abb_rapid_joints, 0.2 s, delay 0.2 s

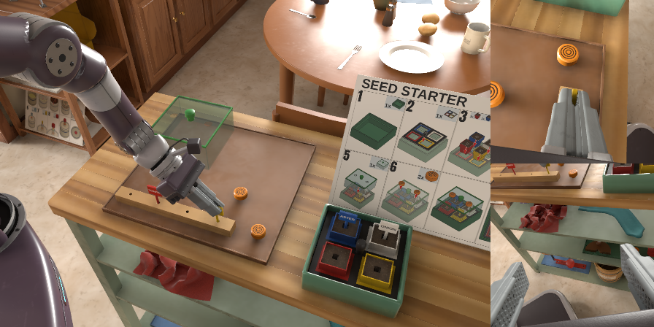R joints 53 48 13 130 65 55 -8, 289 -217 1024, 33 80 -50, 92 -40 -4, 94. L joints 38 21 87 54 -101 -47 -155, 420 269 918, 51 -51 -69, -71 -71 0, 4. Torso joints 831. Base. Camera 284 -286 1609, 25 66 -71, 92 -39 -4
T_ROB_R: MoveAbsJ [53.0,47.7,12.6,130.0,65.2,55.0,-8.5], vmax, fine, tool0;
T_ROB_R: g_MoveTo 94.0;
T_ROB_L: MoveAbsJ [38.3,20.9,87.3,53.8,-100.7,-46.8,-155.2], vmax, fine, tool0;
T_ROB_L: g_MoveTo 4.2;
Set_torso [830.8];
Set_base [0.0,0.0,0.0];

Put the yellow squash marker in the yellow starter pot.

T_ROB_L: MoveAbsJ [36.6,8.5,85.7,63.5,-103.1,-47.1,-149.2], vmax, fine, tool0;
T_ROB_L: g_MoveTo 0.4;
Set_base [0.1,0.0,0.0];
